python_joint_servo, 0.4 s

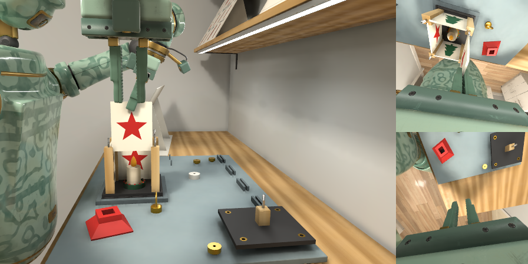R joints 140 64 -91 117 -116 147 -90, 360 -299 294, 0 0 -100, 100 0 0, 19. L joints 122 15 -86 97 -87 122 -135, 345 12 247, -38 0 -93, 0 -100 0, 3. Torso joints 275. Base. Camera 388 -738 322, 15 97 -18, 99 -15 2
right.servo_j([2.451, 1.124, -1.588, 2.042, -2.029, 2.573, -1.577])
right.gripper.move(0.019)
left.servo_j([2.138, 0.259, -1.493, 1.691, -1.519, 2.131, -2.350])
left.gripper.move(0.003)
torso.move(0.275)
base.move(0.000, 0.000, 0.000)

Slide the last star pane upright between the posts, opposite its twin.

left.servo_j([2.122, 0.264, -1.498, 1.703, -1.526, 2.116, -2.341])
left.gripper.move(0.000)
